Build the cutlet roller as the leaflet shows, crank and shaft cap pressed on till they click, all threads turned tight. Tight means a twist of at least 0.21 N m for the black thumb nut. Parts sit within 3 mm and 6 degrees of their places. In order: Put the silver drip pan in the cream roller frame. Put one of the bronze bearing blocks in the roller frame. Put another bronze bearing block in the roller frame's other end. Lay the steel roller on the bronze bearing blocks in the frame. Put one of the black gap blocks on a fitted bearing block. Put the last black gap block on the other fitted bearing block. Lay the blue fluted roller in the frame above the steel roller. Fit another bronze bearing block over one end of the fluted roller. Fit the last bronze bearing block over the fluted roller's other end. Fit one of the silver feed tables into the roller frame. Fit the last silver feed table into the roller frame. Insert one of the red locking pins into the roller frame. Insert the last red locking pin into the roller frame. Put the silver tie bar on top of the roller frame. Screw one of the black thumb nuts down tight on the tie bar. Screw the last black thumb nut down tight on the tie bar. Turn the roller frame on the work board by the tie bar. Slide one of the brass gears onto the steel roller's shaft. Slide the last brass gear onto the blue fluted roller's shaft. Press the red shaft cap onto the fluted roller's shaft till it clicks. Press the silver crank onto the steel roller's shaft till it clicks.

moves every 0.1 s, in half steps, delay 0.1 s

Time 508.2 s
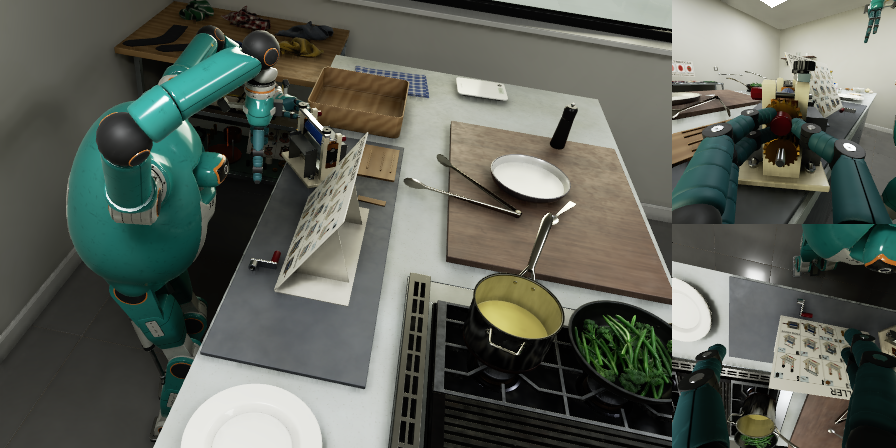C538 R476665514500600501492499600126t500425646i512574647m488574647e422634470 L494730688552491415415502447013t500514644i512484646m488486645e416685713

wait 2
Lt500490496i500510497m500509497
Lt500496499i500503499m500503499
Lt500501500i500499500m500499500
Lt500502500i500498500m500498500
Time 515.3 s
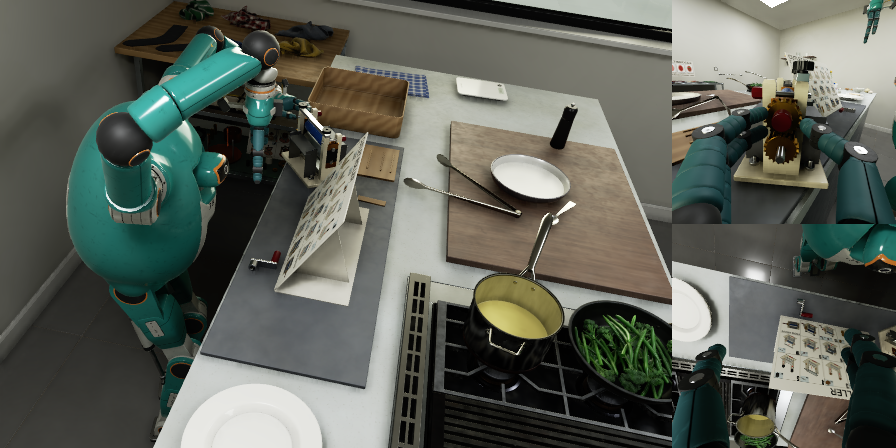C538 R476665514500600501492499600126t500425646i512574647m488574647e422634470 L494730689552491415415502447035t500526645i512475647m488475646e415685713

L501500498
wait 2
Lt500496500i500505500m500504500
Lt500489500i500511500m500511500
Lt500494498i500505498m500504499
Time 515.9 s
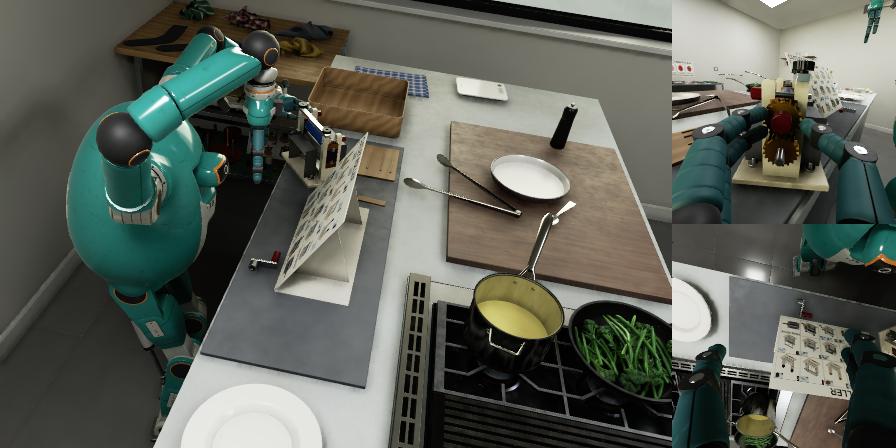C538 R476665514500600501492499600126t500425646i512574647m488574647e422634470 L494730688552491415415502447034t500526645i512475647m488475646e415685713

Lt500498500i500503500m500502500
Lt500499500i500502500m500501500
Lt500490497i500509498m500508498
Lt500481493i500515495m500515496
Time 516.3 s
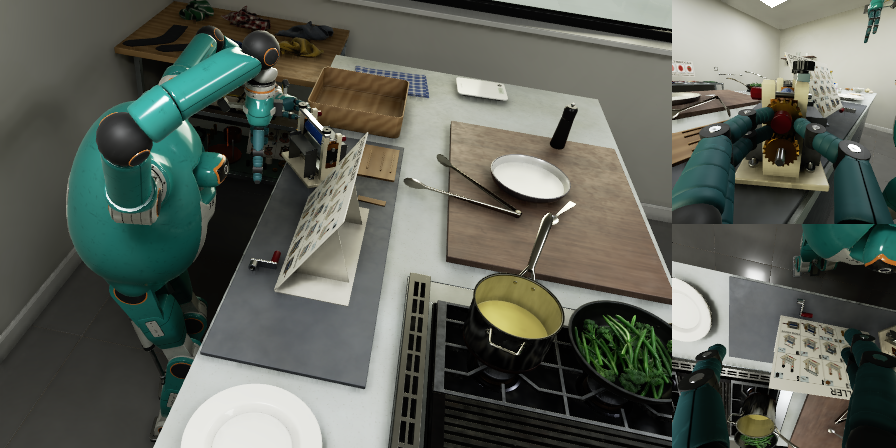C538 R476665514500600501492499600126t500425646i512574647m488574647e422634470 L494730688552491415415502447021t500519645i512482647m488481646e415685713

Lt500482492i500516494m500514495
L500500500t500487495i500512495m500509497
L499500502t500488495
L499500504
L496500505
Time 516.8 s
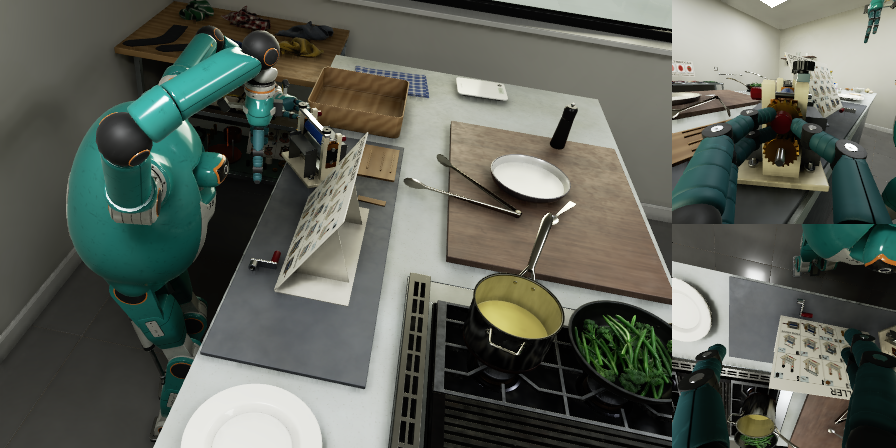C538 R476665514500600501492499600126t500425646i512574647m488574647e422634470 L494730688552491415415502447014t500515644i512484646m488485646e415685713

L495500509
L494500511
hold
L497500508t500485493i500513495m500510496
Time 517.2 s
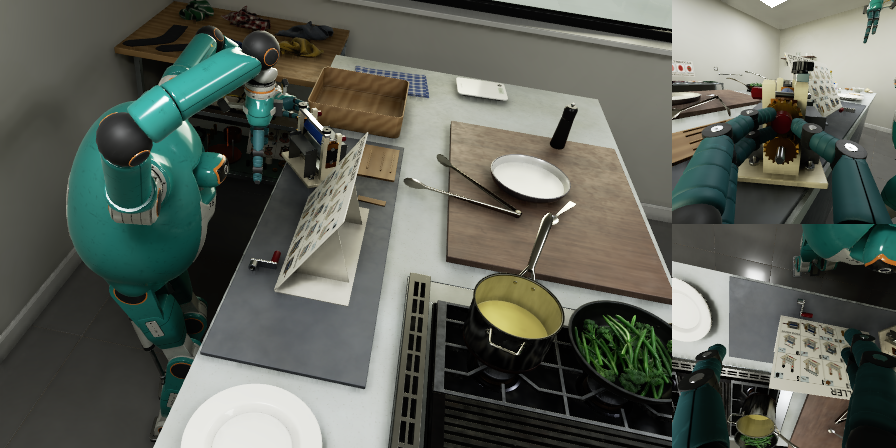C538 R477665514500600501493499600126t500425646i512574647m488574647e422634470 L494730689552491415415502447015t500516644i512484646m488485646e415685713

Lt500483492i500515494m500512495
Lt500481491i500517493m500514494
hold
Lt500480490i500518493m500515494
L499500504e507494498
L500500500e507494498
L501500496e498498499
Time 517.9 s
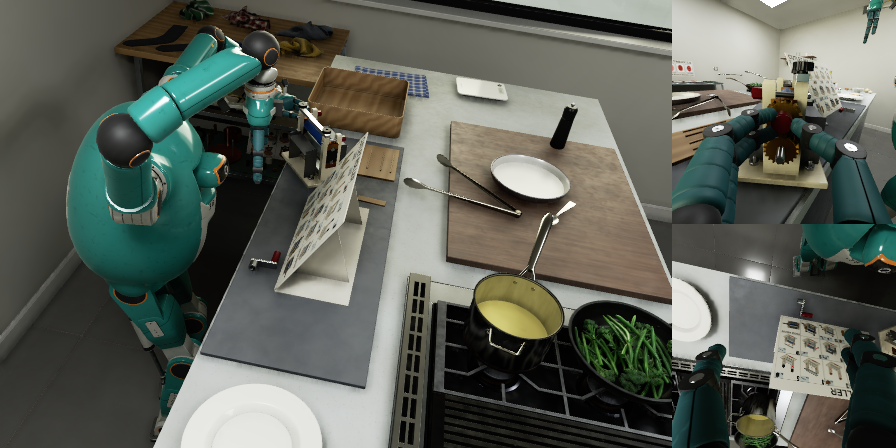C538 R477665514500600501492499600126t500425646i512574647m488574647e422635470 L494730689552491415415502447014t500515644i512484646m488485645e416685713

L502500494e498498499
Lt500482492i500516494m500513495e503498499
Lt500487495i500513496m500509497
hold
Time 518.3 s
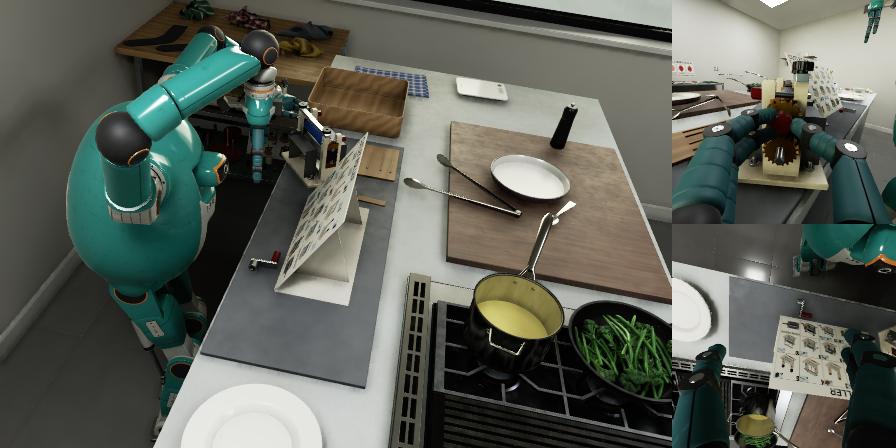C538 R476665514500600501492499600126t500425646i512574647m488574647e422634470 L494730689553491415415502447014t500515644i512484646m488485645e416684713

Lt500485494i500514495m500510497
Lt500483493i500515494m500512496
Lt500489496i500510497m500507498
Lt500497499i500503499m500503499
Lt500501500i500499500m500499500
Lt500502500i500498500m500498500
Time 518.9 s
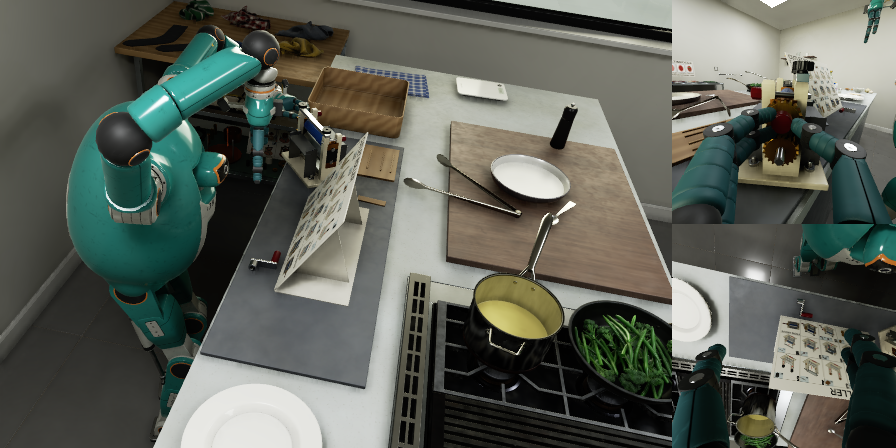C538 R476665514500600501492499600126t500425646i512574647m488574647e422634470 L494730688553491415415502447015t500516645i512483647m488485646e416684713

Lt500503500i500497500m500497500
Lt500504500i500496500m500496500
Lt500508500i500491499m500491500
Li500493499
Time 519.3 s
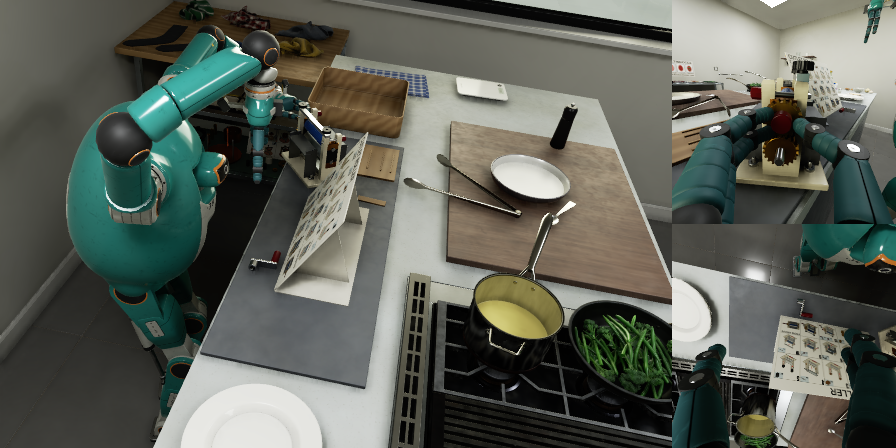C538 R476665514500600501492499600126t500425646i512574647m488574647e422634470 L494730688552491415415502447022t500519645i512480647m488481646e416684713

Lt500505501i500496500
hold
hold
L497500508t500501500
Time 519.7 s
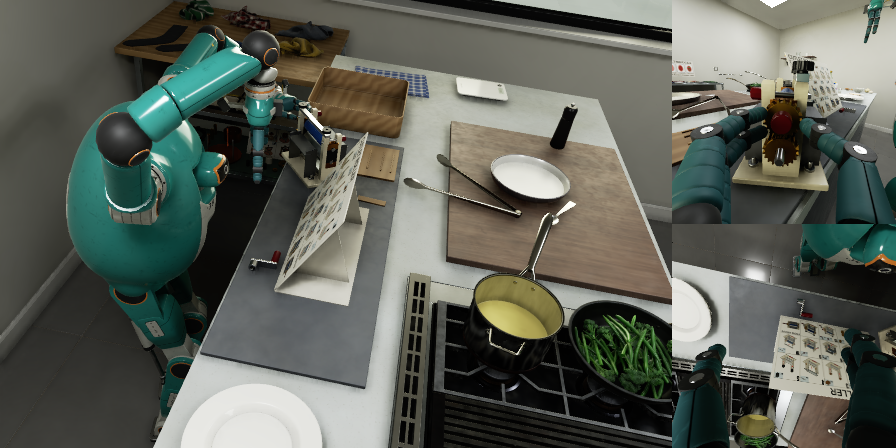C538 R476665514500600501492499600126t500425646i512574647m488574647e422634470 L494730688552491415415502447036t500526646i512474647m488474646e416684713

L491500518
L482500532
L476500542
L480500537
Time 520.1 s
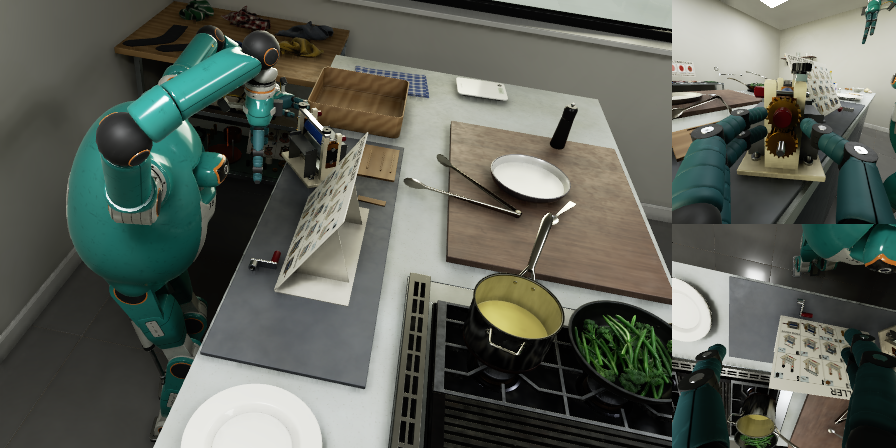C538 R476665514500600501492499600126t500425646i512574647m488574647e422634470 L491730693553491415415502447036t500527646i512474647m488474646e416685713

L487502525
L493502512
L498500506
hold
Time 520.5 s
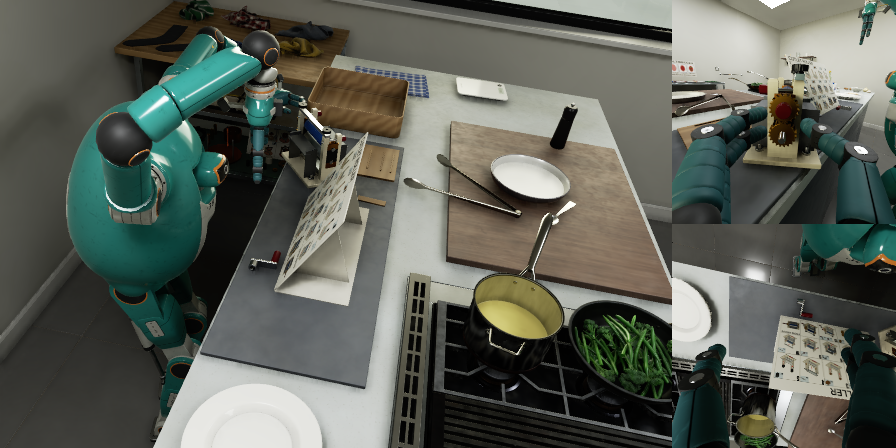C538 R476665514500600501492499600126t500425646i512574647m488574647e422634470 L489730698552491415415502447036t500527646i512474647m488474646e415686713

hold
L500486500503500499500t500501500i500499500m500499501
L500470500503500497500
L500452500510500491500t500501500m500499500
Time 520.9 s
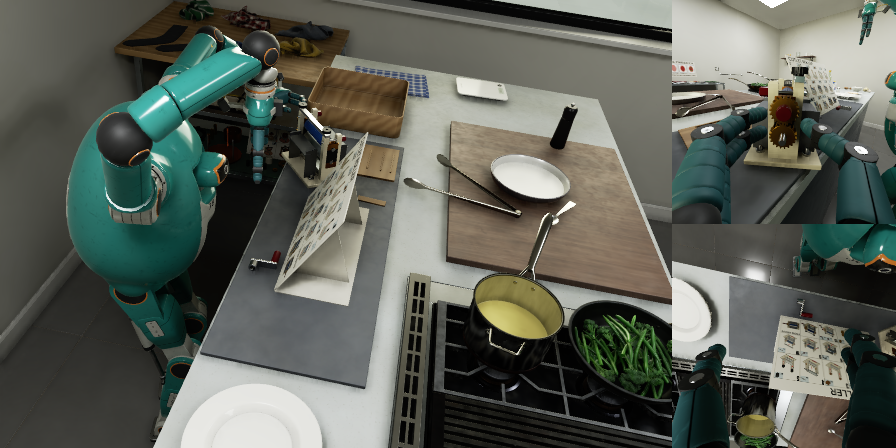C538 R477665514500600501492499600126t500425646i512574647m488574647e422634470 L489728698552491415415503447037t500528646i512474647m488473647e415685713

L502440501518500485500
L502432501529500474500
L501432498538500467500
L500444489544502463500
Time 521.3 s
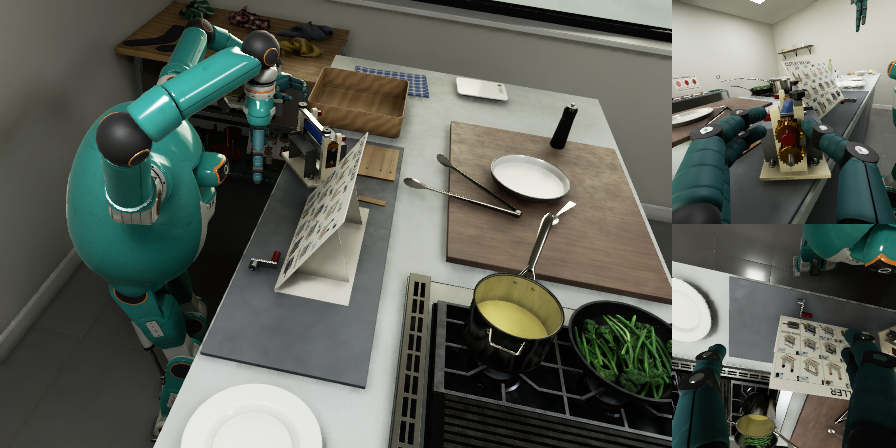C538 R476665514500600501492499600126t500425646i512574647m488574647e422634470 L489715698552498414417524449038t500528646i512473647m488473646e407679713

L501458481547502460500
L498474470548506458500
L498488459548508456500
L498500448550510457500
